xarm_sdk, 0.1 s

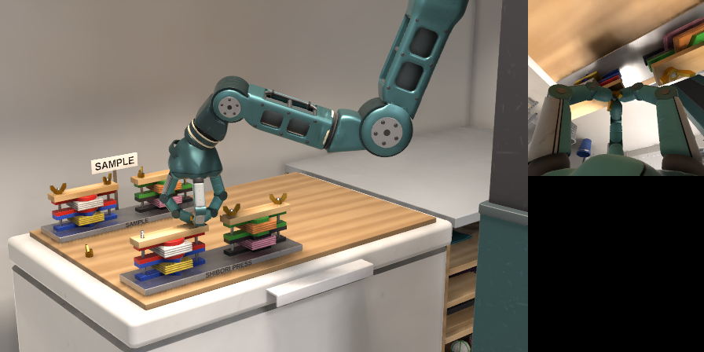R 394 303 102, 0 0 -100, -88 -47 0, 10, tips 0 -15 136, 10 6 137, -11 6 135. Base. Camera -779 1239 618, 70 -66 -27, -69 -73 -1
arm.set_servo_cartesian([394.1, 302.8, 102.4, 179.9, 0.1, -62.1])
arm.set_gripper_position(55)
arm.move_thumb(0.0, -15.1, 135.7)
arm.move_index(10.0, 5.8, 136.7)
arm.move_middle(-10.9, 6.3, 135.4)
base.move(0.0, 0.0, 0.0)

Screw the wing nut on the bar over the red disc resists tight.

arm.set_servo_cartesian([395.1, 304.6, 102.8, 180.0, 0.1, -71.9])
arm.set_gripper_position(0)
arm.move_thumb(0.0, -1.7, 126.7)
arm.move_index(-6.9, -4.6, 120.0)
arm.move_middle(5.1, -3.1, 121.7)
base.move(-0.1, 0.0, 0.0)
